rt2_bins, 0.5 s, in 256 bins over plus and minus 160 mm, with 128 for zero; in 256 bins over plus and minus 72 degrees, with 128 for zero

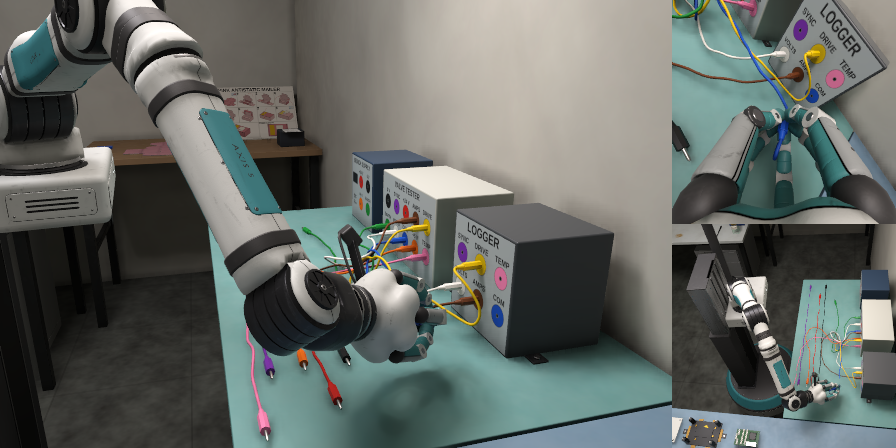R 536 -456 75, 80 44 -40, 35 -89 -29, 8, tips 0 -11 147, 11 -3 147, 7 10 147, -7 11 147, -12 -3 148. Base. Camera 217 -1003 393, 33 90 -29, 94 -35 -1

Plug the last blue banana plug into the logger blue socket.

0 122 129 134 124 135 133 255 128 128 128 128 128 128 128 128 128 128 128 128 128 128 128 128 128 128
